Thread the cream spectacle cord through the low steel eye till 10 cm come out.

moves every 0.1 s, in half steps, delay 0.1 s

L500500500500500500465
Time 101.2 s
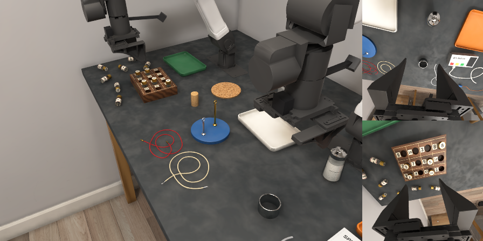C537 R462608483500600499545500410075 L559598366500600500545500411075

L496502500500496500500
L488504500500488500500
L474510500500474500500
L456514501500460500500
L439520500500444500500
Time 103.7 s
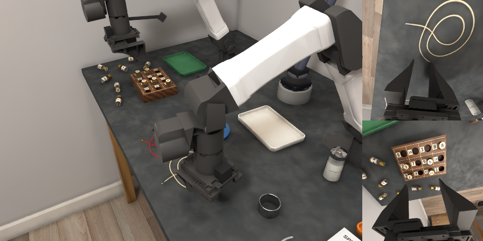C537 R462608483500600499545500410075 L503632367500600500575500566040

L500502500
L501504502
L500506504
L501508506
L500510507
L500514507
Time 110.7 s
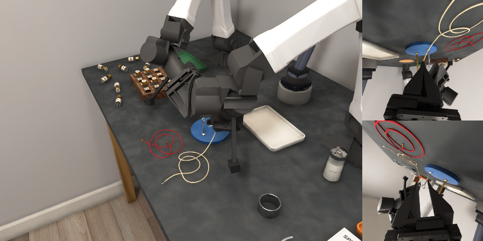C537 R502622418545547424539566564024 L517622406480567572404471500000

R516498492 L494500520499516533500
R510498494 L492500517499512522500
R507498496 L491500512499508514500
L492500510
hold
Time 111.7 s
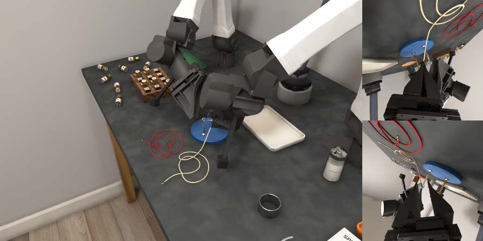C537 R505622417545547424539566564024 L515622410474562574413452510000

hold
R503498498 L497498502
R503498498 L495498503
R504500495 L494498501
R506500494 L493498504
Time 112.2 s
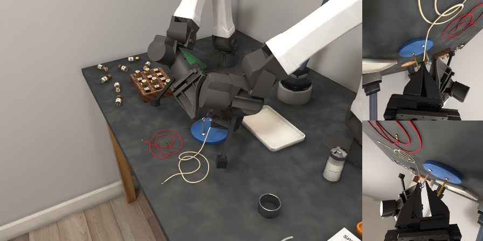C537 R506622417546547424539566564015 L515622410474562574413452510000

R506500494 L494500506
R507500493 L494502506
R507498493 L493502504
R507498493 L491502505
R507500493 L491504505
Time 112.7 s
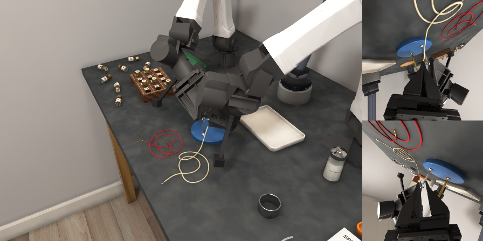C537 R507622415546547424539566564015 L513622411474562574413452510000

R506500491 L491506505
R505500492 L491508505
R503500493 L491508505
R504500495 L491508505
R504500495 L493508504
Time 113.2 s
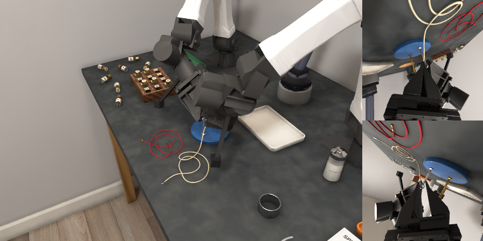C537 R509622413546547424539566564015 L512623413474562574413452510000

L495506503
L496504500
R500500500500502500500 L497504499
hold
hold
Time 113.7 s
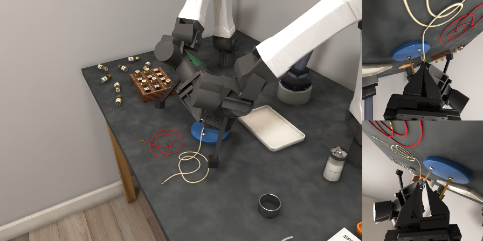C537 R509622413545547424539566564015 L511624413474562574413452510000

hold
hold
hold
hold
hold
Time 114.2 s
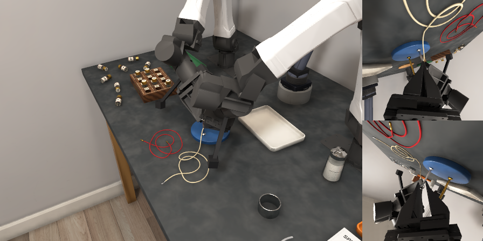C537 R509622413545547424540566564015 L511624413474562574413452510000

R499500498500500500485
hold
hold
R500500500
hold
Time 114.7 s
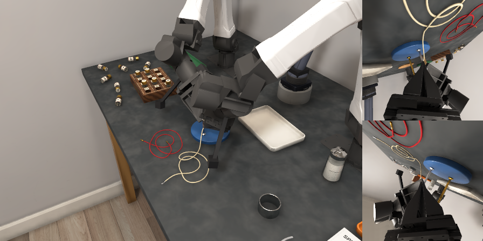C537 R509622413545546424539566564002 L511624413474562574413452510000

hold
L500500500500500500520
hold
hold
hold
hold
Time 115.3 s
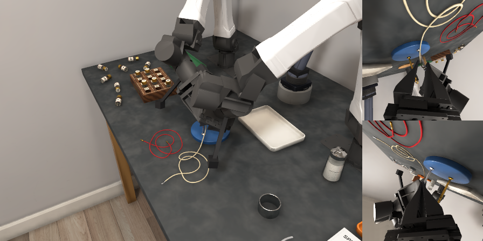C537 R509622413545546424539566564002 L511624413474562574413452510020

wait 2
R499500503 L502498499
R496500505 L504494495
R490500511 L509486495
R485502514 L514480492499498498500
R480502517504500500500 L516476488498496497500
R475500520509502499500 L519472486497490495500
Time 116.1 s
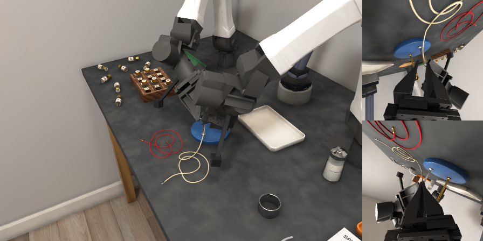C537 R507622415545547424540566564002 L513621412474563573412453509020

R473502521516504499500 L520470483496484490500
R473504521522506498500 L519472481493478485500
R471506522529508498500 L520472478491472482500
R471506522535508500500 L520472476490470480500
R471508522537508499500 L520472476490468480500
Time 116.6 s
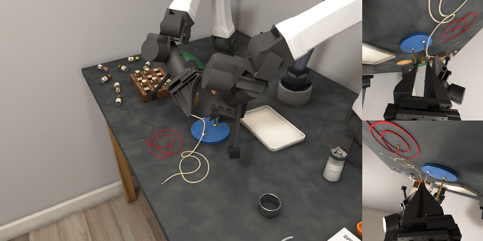C537 R500622420542561433544551574002 L517614407469570564407463495020

R471508522537508499500 L520470478492468479500
R470510523537508499500 L520470478492468479500
R470512523535508500500 L521470480490470480500
R470518521535508500500 L521472480490470480500
R469524519537510499500 L520472478491470482500
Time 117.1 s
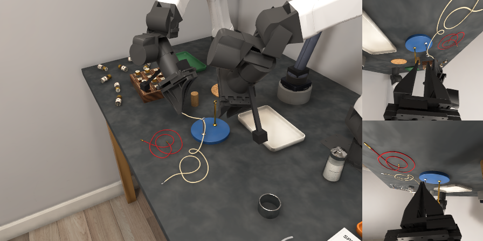C537 R493625426540577450549528582002 L522608402466580551406477474020

R470530516537510499500 L519476481492472484500
R473532517535508500500 L517480485493476485500
R474530516531508500500 L513484490495482489500
R478528514526508500500 L507488493497488492500
R484520508521506499500 L505494497
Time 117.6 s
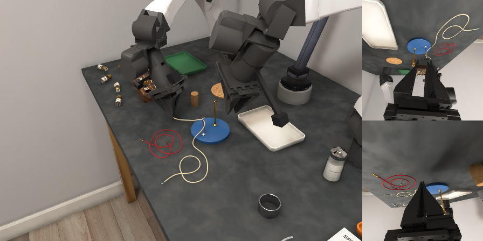C537 R487632429537588469555505583002 L525603399467585541410486458020

R490514506513504499500 L502498499499498498500
R495506503
hold
hold
hold
R498502501502500499523
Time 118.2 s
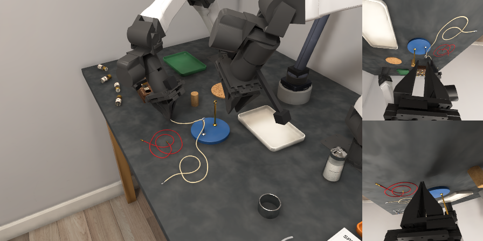C537 R486633430538589474556501583002 L525603399467586540410486458020

hold
hold
hold
hold
hold
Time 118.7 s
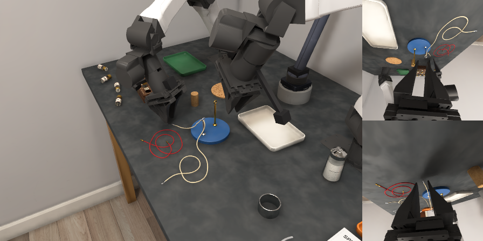C537 R486634430538589474556500583025 L525603399467586540410486458020

R498494501
R498486504
R494472506
R491454508
R481434512
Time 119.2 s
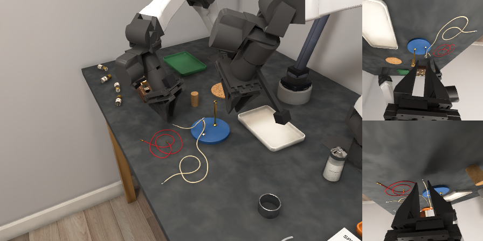C537 R485630430538589474556500583025 L525603399467586540410486458020

R476422517
R471418522
R473426524499500503500
R482452516
R492478510
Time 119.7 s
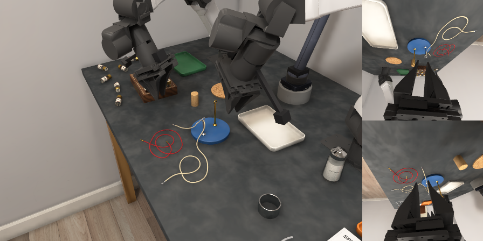C537 R480613434537589474556501583025 L525603399467586540410486458020

hold
R498500501
hold
hold
hold
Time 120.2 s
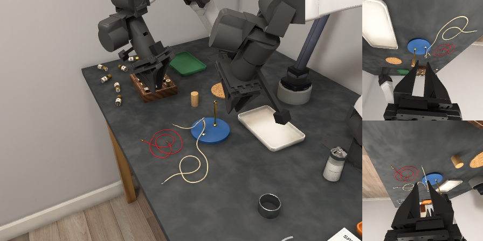C537 R479611435537589474557501582025 L525603399467586540410486458020

hold
hold
hold
hold
hold
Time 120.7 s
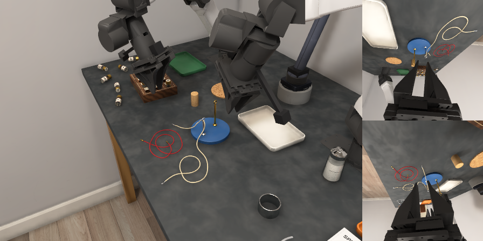C537 R479611435537589474557501582025 L525603399467586540410486458020

hold
hold
hold
hold
hold
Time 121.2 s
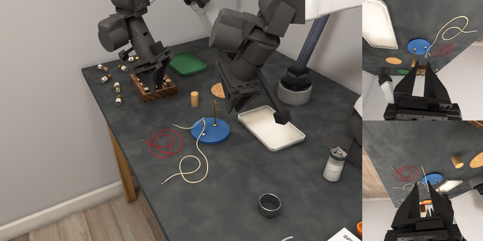C537 R479611435537589474557501582025 L525603399467586540410486458020

hold
hold
hold
hold
hold
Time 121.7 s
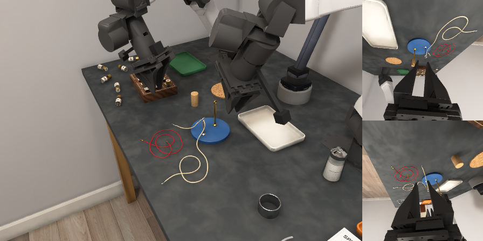C537 R479611435537589474557501582025 L525603399467586540410486458020

done
